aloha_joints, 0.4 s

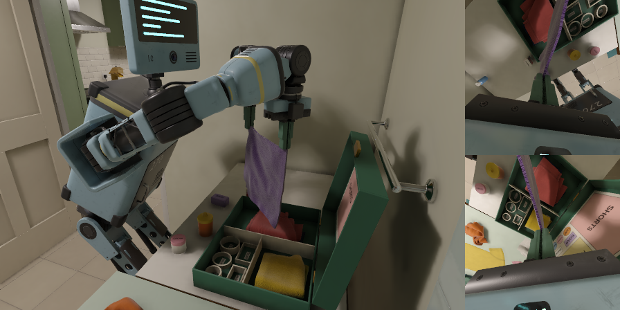R joints 146 29 -95 71 -68 106 -80, 562 -201 1162, 0 1 -100, 82 57 0, 2. L joints 147 6 -85 79 -62 102 23, 446 -30 1164, 0 0 -100, -82 -58 0, 3. Torso joints 397. Base. Camera 549 -884 1389, -17 92 -36, 98 18 0
[2.562, 0.099, -1.490, 1.379, -1.087, 1.779, 0.397, 0.03, 2.551, 0.506, -1.657, 1.247, -1.193, 1.851, -1.395, 0.02, 0.397, 0.000, 0.000, 0.000]

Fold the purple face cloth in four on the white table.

[2.562, 0.101, -1.490, 1.380, -1.087, 1.779, 0.397, 0.05, 2.551, 0.504, -1.657, 1.246, -1.193, 1.851, -1.396, 0.00, 0.397, 0.000, 0.000, 0.011]
